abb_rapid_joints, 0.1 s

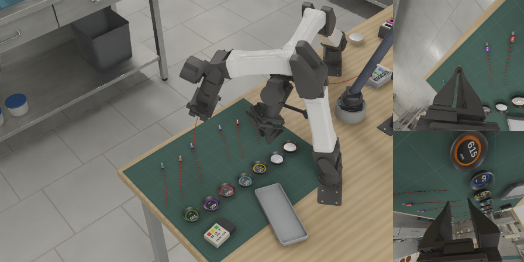R joints 71 47 56 51 105 33, 260 202 51, 39 32 -87, -57 82 4, 39. L joints 11 14 91 54 89 94, 472 174 126, 35 -9 -93, -93 10 -36, 7. Camera 174 1336 1187, 19 -69 -69, -98 -20 -7
T_ROB_R: MoveAbsJ [70.5,46.8,56.3,50.6,105.1,32.8], vmax, fine, tool0;
T_ROB_R: g_MoveTo 39.1;
T_ROB_L: MoveAbsJ [10.6,14.3,91.1,53.6,88.8,94.4], vmax, fine, tool0;
T_ROB_L: g_MoveTo 6.9;

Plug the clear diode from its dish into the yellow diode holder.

T_ROB_R: MoveAbsJ [72.1,52.4,48.5,48.3,105.8,27.0], vmax, fine, tool0;
T_ROB_R: g_MoveTo 33.2;
T_ROB_L: MoveAbsJ [10.7,10.8,94.7,48.4,85.7,94.2], vmax, fine, tool0;
T_ROB_L: g_MoveTo 3.7;
